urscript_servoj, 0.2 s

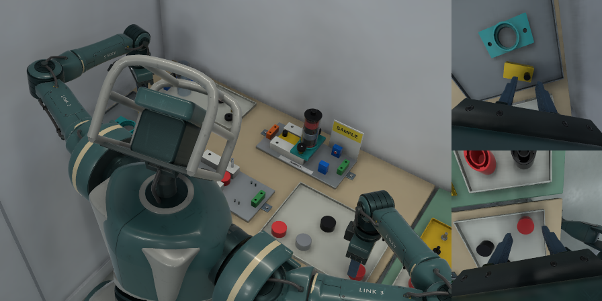R joints 114 64 -124 124 -88 75 -46, 367 -271 61, -1 -1 -100, -98 -21 1, 61. L joints 112 81 -119 84 -87 84 -22, 412 545 76, -1 2 -100, 41 91 1, 38. Torso joints 374. Base. Camera -383 -516 1192, 51 46 -72, 68 -74 1
servoj([1.9838, 1.1157, -2.1560, 2.1626, -1.5360, 1.3084, -0.7969]) # right
rq_move(114) # right
servoj([1.9606, 1.4152, -2.0706, 1.4708, -1.5155, 1.4691, -0.3861]) # left
rq_move(167) # left
set_torso([0.374])
set_base([0.000, 0.000, 0.0000])

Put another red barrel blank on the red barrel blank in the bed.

servoj([1.9809, 1.1144, -2.1560, 2.1613, -1.5366, 1.3053, -0.7961]) # right
